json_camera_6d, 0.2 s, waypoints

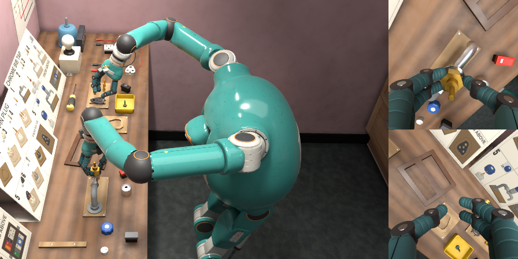R -364 -147 1853, -50 70 51, -72 -66 20, 17, tips 0 -17 145, 12 17 147, -12 16 146. L -353 137 1697, -10 75 66, 77 -36 52, 24, tips 0 22 144, 12 -18 146, -12 -21 146. Base. Camera 1381, 8 -75 -66
{"right": {"position": [-0.364, -0.147, 1.853], "rotation": [-0.480, 0.269, -0.835, -0.722, -0.661, 0.202], "gripper": 0.017, "thumb": [0.000, -0.017, 0.145], "index": [0.012, 0.017, 0.147], "middle": [-0.012, 0.016, 0.146]}, "left": {"position": [-0.353, 0.137, 1.697], "rotation": [-0.628, -0.559, 0.541, 0.772, -0.362, 0.522], "gripper": 0.024, "thumb": [0.000, 0.022, 0.144], "index": [0.012, -0.018, 0.146], "middle": [-0.012, -0.021, 0.146]}, "base": [0.000, 0.000, 0.000]}

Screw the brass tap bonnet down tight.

{"right": {"position": [-0.363, -0.147, 1.853], "rotation": [-0.480, 0.270, -0.835, -0.722, -0.661, 0.202], "gripper": 0.017, "thumb": [0.000, -0.018, 0.145], "index": [0.012, 0.017, 0.147], "middle": [-0.012, 0.016, 0.146]}, "left": {"position": [-0.353, 0.135, 1.694], "rotation": [-0.634, -0.556, 0.537, 0.767, -0.366, 0.527], "gripper": 0.029, "thumb": [0.000, 0.025, 0.144], "index": [0.012, -0.021, 0.146], "middle": [-0.012, -0.024, 0.146]}, "base": [0.000, 0.000, 0.000]}
